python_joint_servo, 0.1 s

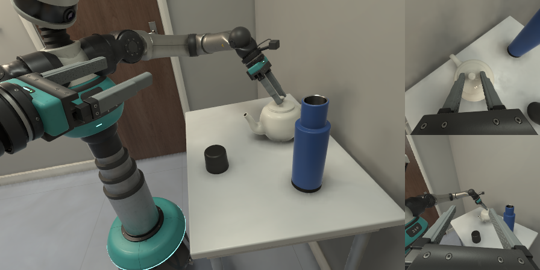R joints 62 35 -23 81 -46 88 -36, 421 -73 415, -19 98 -7, 96 17 -24, 80. L joints 2 75 4 109 -119 70 30, 438 428 147, 55 10 -83, 18 -98 1, 36. Torso joints 179. Camera 752 -246 512, -61 58 -55, 75 64 -16
right.servo_j([1.083, 0.617, -0.403, 1.408, -0.809, 1.535, -0.635])
right.gripper.move(0.080)
left.servo_j([0.034, 1.304, 0.073, 1.905, -2.070, 1.229, 0.517])
left.gripper.move(0.036)
torso.move(0.179)

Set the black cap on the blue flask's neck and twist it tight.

right.servo_j([1.082, 0.618, -0.403, 1.410, -0.808, 1.535, -0.634])
left.servo_j([-0.007, 1.323, 0.134, 1.936, -2.049, 1.250, 0.531])
